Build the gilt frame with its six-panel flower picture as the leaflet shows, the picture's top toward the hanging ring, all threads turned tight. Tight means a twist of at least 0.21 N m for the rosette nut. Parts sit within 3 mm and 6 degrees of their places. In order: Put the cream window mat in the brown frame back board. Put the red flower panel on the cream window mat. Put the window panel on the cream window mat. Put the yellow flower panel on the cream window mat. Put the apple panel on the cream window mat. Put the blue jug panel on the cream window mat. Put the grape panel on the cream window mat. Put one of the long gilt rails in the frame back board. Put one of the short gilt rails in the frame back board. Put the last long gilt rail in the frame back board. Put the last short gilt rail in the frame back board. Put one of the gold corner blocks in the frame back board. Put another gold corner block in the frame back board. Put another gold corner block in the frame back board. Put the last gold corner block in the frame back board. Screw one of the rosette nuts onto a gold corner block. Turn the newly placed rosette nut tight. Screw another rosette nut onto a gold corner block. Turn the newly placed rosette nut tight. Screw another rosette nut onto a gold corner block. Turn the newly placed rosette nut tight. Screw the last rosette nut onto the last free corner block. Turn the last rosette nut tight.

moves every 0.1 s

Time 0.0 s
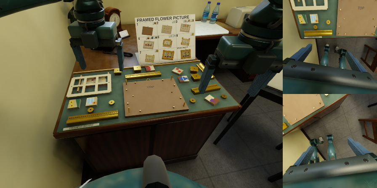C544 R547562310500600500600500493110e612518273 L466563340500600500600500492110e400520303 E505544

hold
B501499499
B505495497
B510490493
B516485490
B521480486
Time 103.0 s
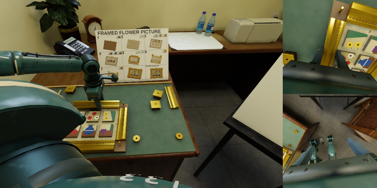C543 R583562269500600500580500440110e618519203 L448623359501600500501500400039e392542315 E537543

L500506500
L500508500
L500507500
hold
hold
L500499500
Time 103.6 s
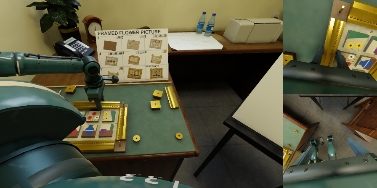C543 R583563269500600500580500440110e618519203 L448624359501600500501500400039e392542316 E537543

L500493500
L500492500
hold
hold
hold
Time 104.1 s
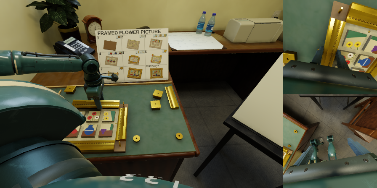C543 R583562269500600500580500440110e618519203 L448622359501600500501500400039e391542315 E537543

L500501501499500498500
L500502501499500497500
L500503500
L500504500
L500507500
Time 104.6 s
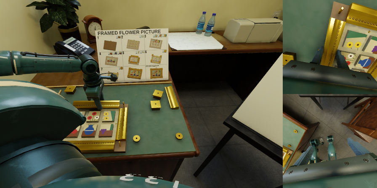C543 R583562269500600500580500440110e618519203 L448623359504600499501499400039e391541315 E537543

L500510500
hold
L500510500
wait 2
L500503500
L500498500
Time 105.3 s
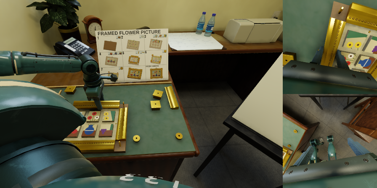C543 R583563269500600500580500440110e618519203 L448623359504600499501499400039e391541315 E537543

L500496500
hold
hold
hold
L500501500
L500503500
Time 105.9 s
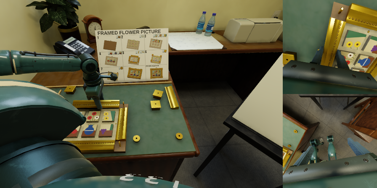C543 R583562269500600500580500440110e618519203 L448622359504600499501499400039e391541315 E537543

L500504500
L500504500
L500506500
L500510500
hold
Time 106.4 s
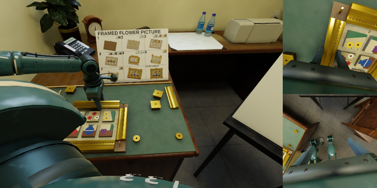C543 R583562269500600500580500440110e617519203 L448623360504600499501499400039e391542316 E537543

hold
hold
hold
L500499501
L500494501
